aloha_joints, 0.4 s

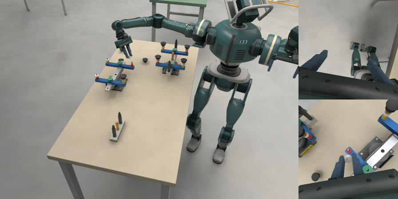R joints 75 95 -70 63 119 -102 79, 315 -615 174, 14 48 -87, 96 -28 0, 21. L joints 3 123 30 120 -45 98 -139, 289 300 344, 0 0 -100, 0 -100 0, 110. Torso joints 405. Base. Camera 1501 198 1065, -65 -36 -67, -49 87 1
[0.060, 2.148, 0.516, 2.092, -0.781, 1.702, -2.425, 1.00, 1.303, 1.665, -1.222, 1.104, 2.070, -1.776, 1.377, 0.19, 0.405, 0.000, 0.000, 0.000]

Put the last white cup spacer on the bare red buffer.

[0.060, 2.147, 0.515, 2.092, -0.782, 1.703, -2.426, 1.00, 1.297, 1.674, -1.230, 1.154, 2.082, -1.747, 1.408, 0.01, 0.405, 0.000, 0.000, 0.000]
